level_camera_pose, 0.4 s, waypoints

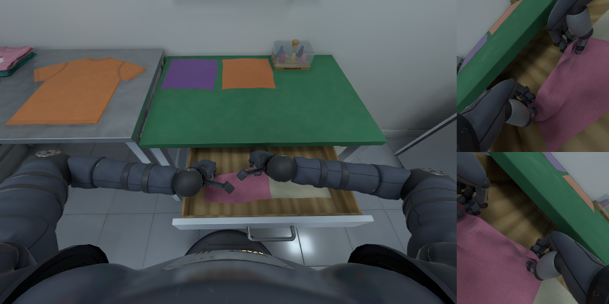R 103 601 297, 1 100 -4, -23 4 97, 8, tips 15 37 123, 21 59 125, 4 61 125, -13 57 122, -28 59 109. L -67 601 258, -1 100 -4, -20 -4 -98, 0, tips 17 -46 120, 21 -60 124, 4 -59 123, -13 -59 122, -27 -61 109. Base. Head 0 57. Camera 1266, 0 84 54, 100 0 0
R526650324501600496477504597008t500500500i500500500m500500500r500500500l500500500 L483650315499600496480496402000t500500500i500500500m500500500r500500500l500500500 B500500500 E500500

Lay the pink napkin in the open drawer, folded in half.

R527651323501600496477504597023t500489501i500509500m500506500r500511500l501511500 L483651313499600496480496402024t498521504i500492501m500491501r500492500l500492500
